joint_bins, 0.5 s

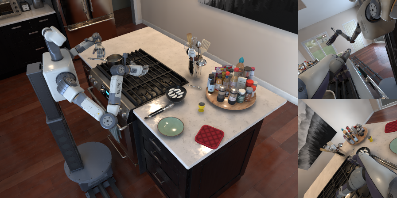R joints 45 45 -21 127 -132 73 -60, 569 -151 344, 44 86 -26, 81 -50 -29, 96, tips 15 -12 123, 21 106 124, 4 106 125, -13 107 122, -28 104 102. L joints -2 59 21 97 132 -107 -61, 343 377 176, -20 -50 -84, -12 86 -49, 0, tips 65 -96 79, 20 -37 109, 5 -40 110, -10 -39 106, -31 -47 104. Torso joints 776. Base. Camera 200 -1507 1192, 23 73 -64, 94 -34 -6

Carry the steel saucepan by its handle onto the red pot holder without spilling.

128 128 128 128 128 128 128 255 128 128 128 128 128 128 128 128 128 128 128 128 128 128 128 158 161 66 99 149 102 76 0 128 128 128 128 128 128 128 128 128 128 128 128 128 128 128 128 128 128 128
